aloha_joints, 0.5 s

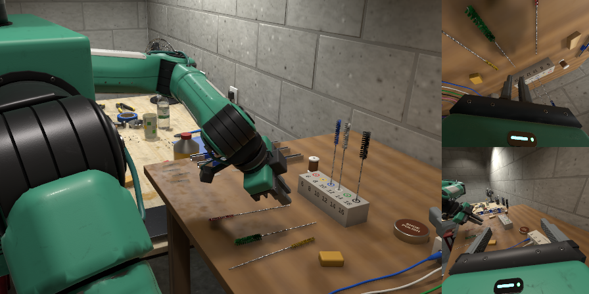R joints 7 42 24 103 -66 72 -61, 555 -421 214, 56 83 -7, 83 -55 13, 110. L joints 81 8 -95 113 -140 97 59, 523 -80 92, 65 -1 -76, 53 72 44, 14. Torso joints 591. Camera 18 -623 488, 51 78 -38, 84 -54 1
[1.421, 0.141, -1.654, 1.970, -2.436, 1.699, 1.037, 0.13, 0.117, 0.736, 0.423, 1.806, -1.145, 1.253, -1.072, 1.00, 0.591]

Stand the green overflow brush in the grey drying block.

[1.330, 0.165, -1.670, 2.024, -2.510, 1.686, 1.682, 0.13, 0.117, 0.736, 0.423, 1.806, -1.145, 1.253, -1.072, 1.00, 0.591]
